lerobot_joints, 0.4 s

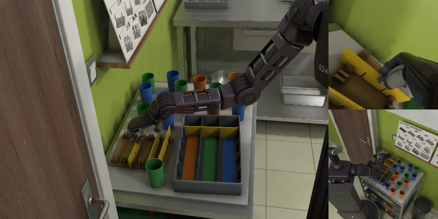R joints 23 17 10 67 -8 -53 29, 563 -393 62, 10 -7 -99, 79 -61 12, 0, tips 13 35 103, 20 44 105, 6 44 104, -8 31 50, -18 33 46. Torso joints 851. Base. Camera 853 617 934, -30 -76 -58, -91 42 -7
{"j1.pos": 22.7, "j2.pos": 16.7, "j3.pos": 9.9, "j4.pos": 67.5, "j5.pos": -8.2, "j6.pos": -52.9, "j7.pos": 28.5, "grip.pos": 0, "thumb_x.pos": 12.5, "thumb_y.pos": 34.9, "thumb_z.pos": 103.4, "index_x.pos": 19.7, "index_y.pos": 44.0, "index_z.pos": 105.4, "middle_x.pos": 5.7, "middle_y.pos": 44.4, "middle_z.pos": 104.4, "ring_x.pos": -8.3, "ring_y.pos": 31.3, "ring_z.pos": 49.6, "little_x.pos": -18.0, "little_y.pos": 33.4, "little_z.pos": 45.5, "t1.pos": 850.6, "forward.pos": 0.0, "left.pos": 0.0, "turn_left.pos": 0.0}

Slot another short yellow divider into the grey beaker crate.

{"j1.pos": 21.8, "j2.pos": 17.6, "j3.pos": 10.1, "j4.pos": 74.6, "j5.pos": -5.8, "j6.pos": -58.9, "j7.pos": 26.1, "grip.pos": 0, "thumb_x.pos": 17.4, "thumb_y.pos": 65.8, "thumb_z.pos": 84.4, "index_x.pos": 14.8, "index_y.pos": 25.8, "index_z.pos": 96.1, "middle_x.pos": 3.5, "middle_y.pos": 29.6, "middle_z.pos": 95.6, "ring_x.pos": -8.4, "ring_y.pos": 31.2, "ring_z.pos": 49.3, "little_x.pos": -17.7, "little_y.pos": 33.4, "little_z.pos": 45.6, "t1.pos": 850.6, "forward.pos": -0.1, "left.pos": 0.0, "turn_left.pos": 0.0}
